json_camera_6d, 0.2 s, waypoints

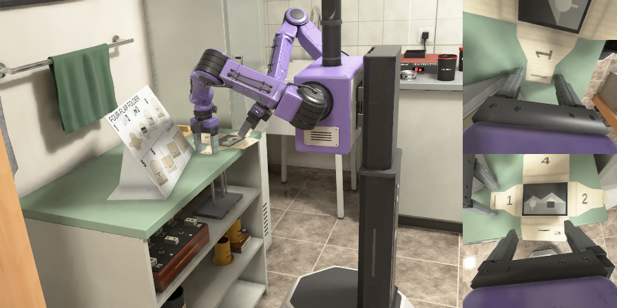R 61 -94 1845, -46 72 52, 41 -35 84, 94. L -92 -18 1806, 8 93 35, 82 14 -55, 66. Base. Camera 626, -8 -93 -35
{"right": {"position": [0.061, -0.094, 1.845], "rotation": [-0.790, -0.597, 0.136, 0.409, -0.348, 0.843], "gripper": 0.094}, "left": {"position": [-0.092, -0.018, 1.806], "rotation": [0.566, -0.328, 0.757, 0.821, 0.139, -0.554], "gripper": 0.066}, "base": [0.000, 0.000, 0.000]}

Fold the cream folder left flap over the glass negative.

{"right": {"position": [0.061, -0.094, 1.844], "rotation": [-0.790, -0.598, 0.136, 0.409, -0.348, 0.844], "gripper": 0.094}, "left": {"position": [-0.093, -0.014, 1.810], "rotation": [0.571, -0.331, 0.751, 0.817, 0.143, -0.559], "gripper": 0.066}, "base": [0.000, 0.000, 0.000]}
